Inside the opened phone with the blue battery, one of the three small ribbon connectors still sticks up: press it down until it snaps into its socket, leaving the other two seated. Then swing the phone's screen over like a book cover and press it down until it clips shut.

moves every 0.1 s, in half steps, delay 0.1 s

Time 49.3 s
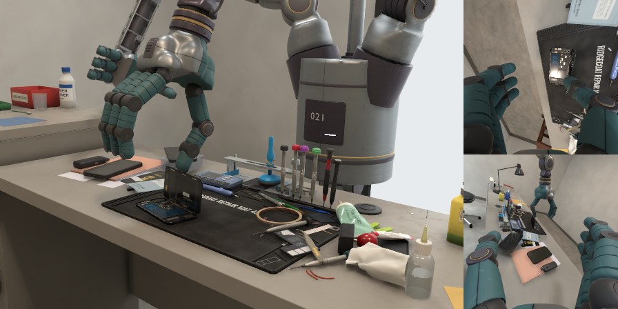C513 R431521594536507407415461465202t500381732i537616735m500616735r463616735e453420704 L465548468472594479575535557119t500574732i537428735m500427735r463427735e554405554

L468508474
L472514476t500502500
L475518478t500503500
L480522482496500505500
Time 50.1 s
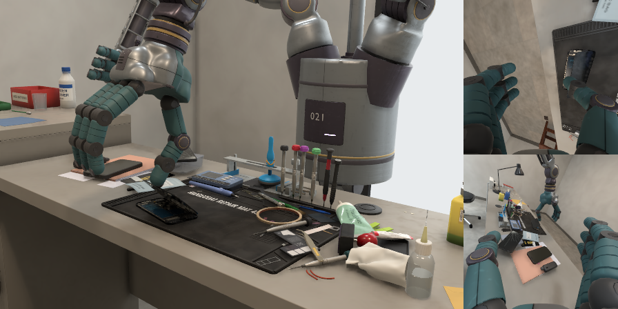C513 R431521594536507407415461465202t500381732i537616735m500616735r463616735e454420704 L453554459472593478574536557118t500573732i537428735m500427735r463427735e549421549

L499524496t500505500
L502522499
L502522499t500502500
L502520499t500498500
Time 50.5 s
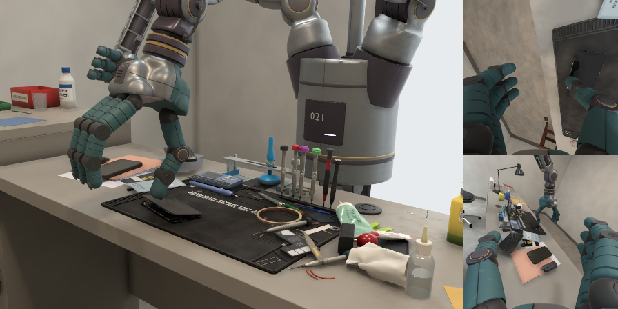C513 R431521594536507407415461465202t500381732i537616735m500616735r463616735e454420704 L453559458471593478574536557123t500578732i537428735m500427735r463427735e548425548

L502514499
L503506501
Lt500498500
hold
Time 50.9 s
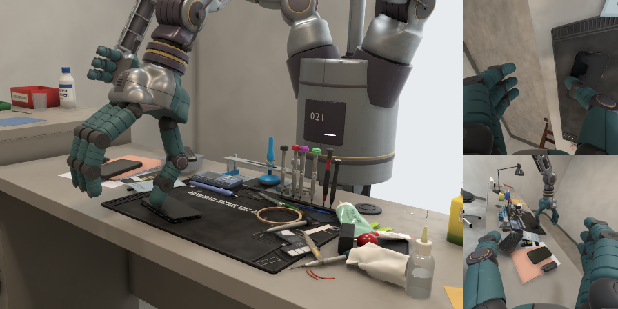C513 R431522594536507407415461465202t500381732i537616735m500616735r463616735e454420704 L453563458471593478574537557121t500577732i537428735m500427735r463427735e548428547

hold
L503494505498504501500
L507494510498508501500
L509496510
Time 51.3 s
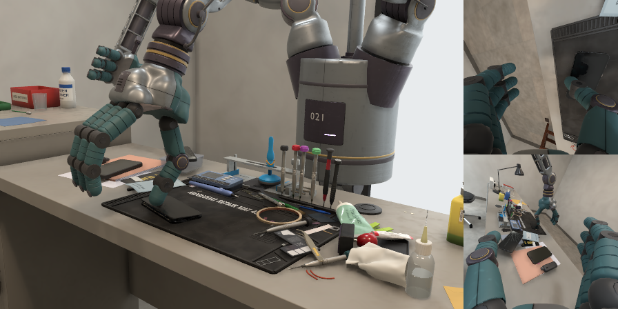C513 R431522594536507407415461465202t500381732i537616735m500616735r463616735e454420704 L452563458470593477574537556121t500576732i537428735m500427735r463427735e548427547

L509502506
L505510504
L504516502502500499500
L504516499
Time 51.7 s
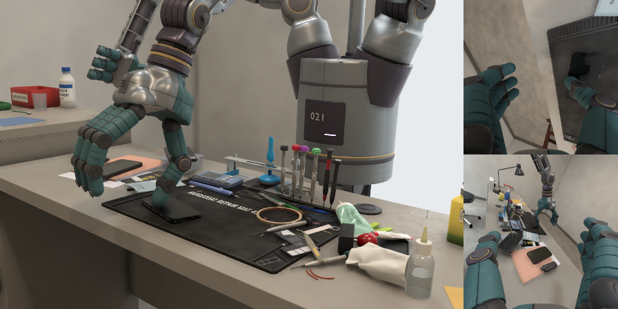C513 R431521594536507407415461465202t500381732i537616735m500616735r463616735e453420704 L453564459470593478575538554120t500575732i537428735m500427735r463427735e549426547

L503520501
L503518501t500502500
L503514501
hold
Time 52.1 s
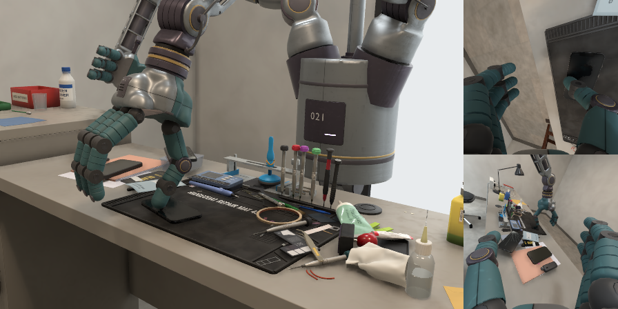C513 R431521594536507407415461465202t500381732i537616735m500616735r463616735e453420704 L454566460471594479576535554118t500573731i537428735m500427735r463427735e548429547

Lt500504501
Lt500505501
L503500501t500510501i500496500m500496500r500496500
L507482503t500517501i500490500m500491500r500491500
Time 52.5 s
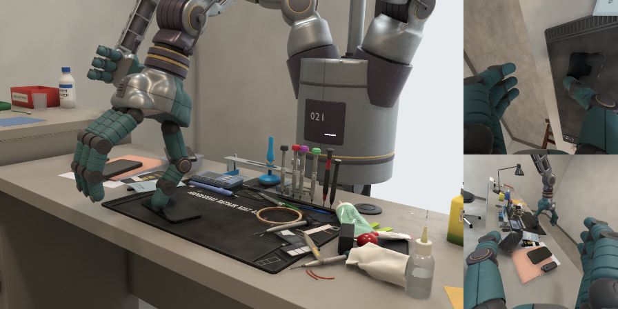C513 R431521594536507407415461465202t500381732i537616735m500616735r463616735e453420704 L454566459472594480576535554118t500573732i537428735m500427735r463427735e548429546

L512452511497500507500t500522500i500485500m500486500r500486500
L519418521t500526498i500482500m500483500r500483500
L522396533496500505500t500518499i500482500m500482500r500482500e516408535
L529396543t500515500i500484500m500481500r500481500e517408544
